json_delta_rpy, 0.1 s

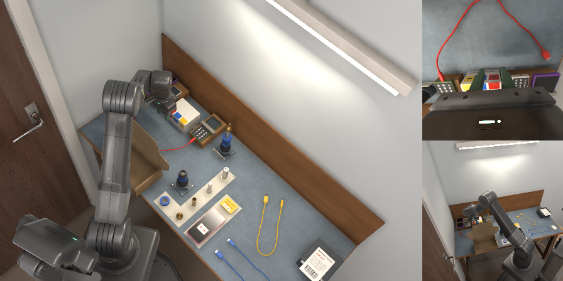R 647 -4 93, 0 0 -100, 53 85 0, 36. Base. Camera -320 -318 1644, 50 5 -86, 22 -97 7

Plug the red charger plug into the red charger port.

{"arm": {"position": {"x": 11.3, "y": 25.3, "z": 0.1}}}
